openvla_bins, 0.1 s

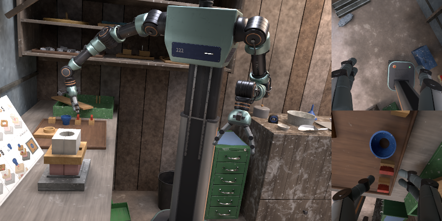R -537 -5 1668, 13 94 30, -40 -23 89, 52, tips 0 -35 145, 12 34 147, -12 34 147. L 272 143 1108, -21 98 -2, -91 -19 36, 126, tips 0 75 145, 12 -74 147, -12 -74 147. Base. Camera 1377, 10 -96 -26

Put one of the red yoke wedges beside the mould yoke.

126 135 129 128 126 127 106 128 128 128 128 128 128 128 128 128 128 128 128 128 128 128 255 128 128 128 128 128 128 128 128 128 128 128 128
